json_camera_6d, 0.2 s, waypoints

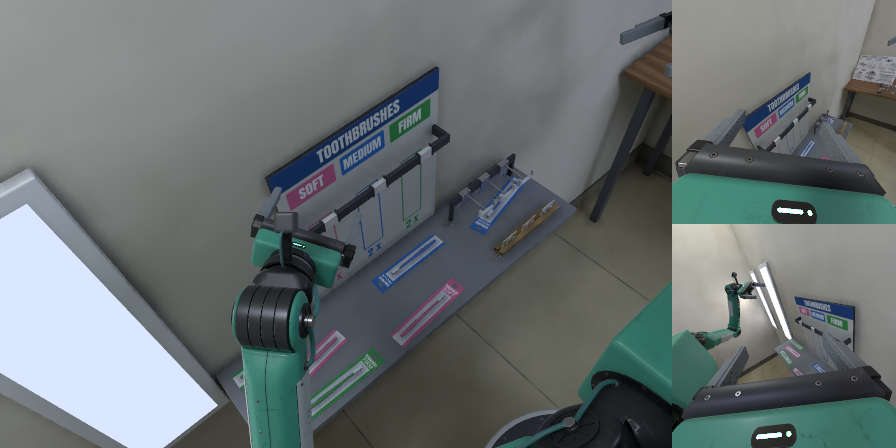R 522 -286 885, -93 36 6, -21 -67 71, 110. L -29 -21 768, 21 -62 76, 95 30 -2, 110. Base. Camera 1217, -13 -59 -80
{"right": {"position": [0.522, -0.286, 0.885], "rotation": [-0.300, -0.649, -0.699, -0.215, -0.668, 0.712], "gripper": 0.110}, "left": {"position": [-0.029, -0.021, 0.768], "rotation": [0.211, -0.727, -0.654, 0.954, 0.298, -0.024], "gripper": 0.110}, "base": [0.000, 0.000, 0.000]}

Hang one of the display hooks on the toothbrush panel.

{"right": {"position": [0.519, -0.279, 0.909], "rotation": [-0.342, -0.646, -0.682, -0.164, -0.673, 0.721], "gripper": 0.070}, "left": {"position": [-0.030, -0.022, 0.767], "rotation": [0.212, -0.726, -0.654, 0.954, 0.298, -0.022], "gripper": 0.110}, "base": [0.000, 0.000, 0.000]}
